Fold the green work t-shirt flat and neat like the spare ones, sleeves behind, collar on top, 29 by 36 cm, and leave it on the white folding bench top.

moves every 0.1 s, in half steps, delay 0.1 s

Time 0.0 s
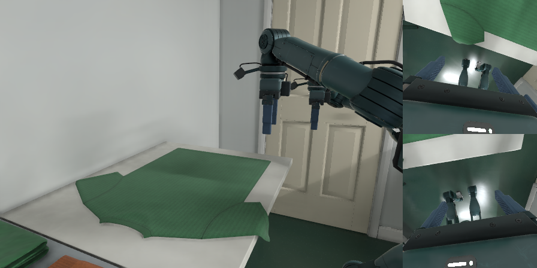C514 R600556489499600500536501593110e645535540 L543543423499600500536500593110e574516360

hold
R500496500 L500496500
R500484500e500484500 L500484500e500484500
R500470500e500468500 L500470500e500468500
R500456500e500458500 L500456500e500458500
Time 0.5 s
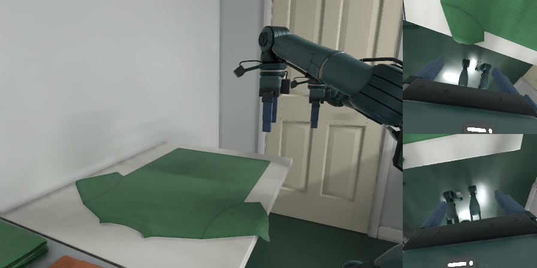C514 R600552489499600500536501593110e645532540 L543540423499600500536500593110e574513360

R500448500e499454498 L500448500e501454504
R500448500e499452498 L500448500e501454504
R500456500e500458500 L500456500e500458500
R500456500e500458500 L500458500e500456500
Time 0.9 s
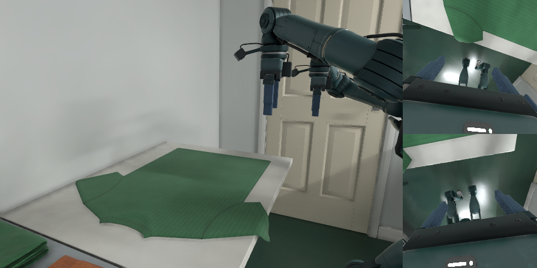C514 R600542489499600500536501593110e645522540 L543529423499600501536500593110e574503361

R500458500e500458500 L500460500e500458500
R500460500e500460500 L500460500e500460500
R500462500e500460500 L500462500e500460500
R500464500e500462500 L500462500e500460500
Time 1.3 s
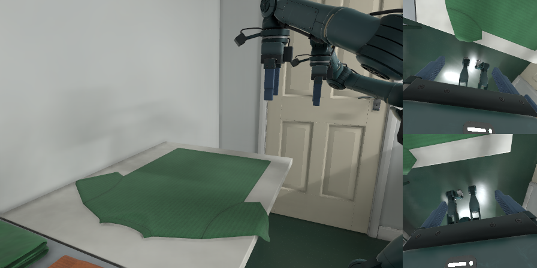C514 R600533489499600500536501593110e644514540 L543520423500600500536500593110e575494361

R500462500e500462500 L500462500e500462500
R500466500e501464502 L500466500e499464498
R500476500e501468504 L500476500e496468495
R500490500
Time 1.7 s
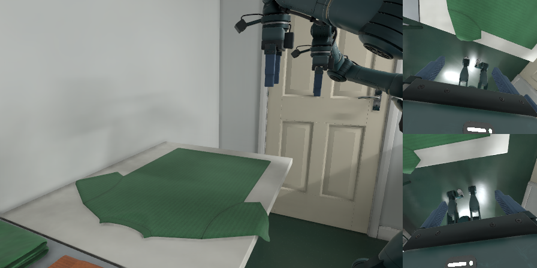C514 R600526489499600500536501593110e645506540 L543513423499600500536500593110e574486360

hold
hold
hold
hold
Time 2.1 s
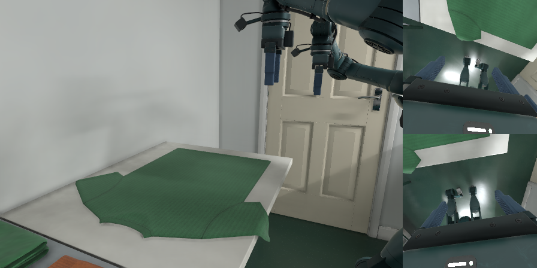C514 R600526489499600500536501593110e645506540 L543513423500600500536500593110e574486360

B502500499
B511500495
B526500488
B541499480
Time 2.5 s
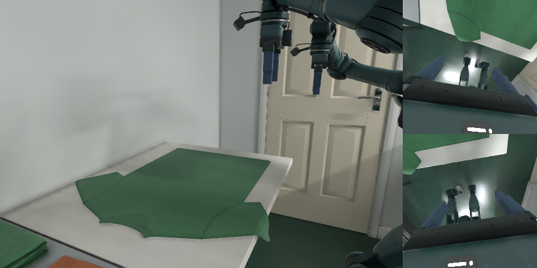C514 R598526492499600500537501593110e642505542 L540513426499600501538500593110e569486363

B550499475
B551499475
B545499479
B532499485
